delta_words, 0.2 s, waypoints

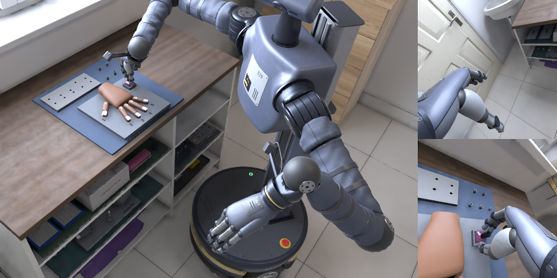R -219 965 1208, 0 100 -1, -41 1 91, 26, tips 15 25 124, 24 67 125, 6 65 125, -10 40 66, -22 39 60. L 131 799 472, 0 100 0, 95 0 31, 96, tips 15 12 123, 21 -106 124, 4 -106 125, -13 -107 122, -28 -104 102. Base. Camera 1032, 6 73 69, 100 -8 0

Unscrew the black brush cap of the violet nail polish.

R right 0 ccw 15 close 12t500506500i500493500m500492500r500500500l500501499 L down 1 B500500500
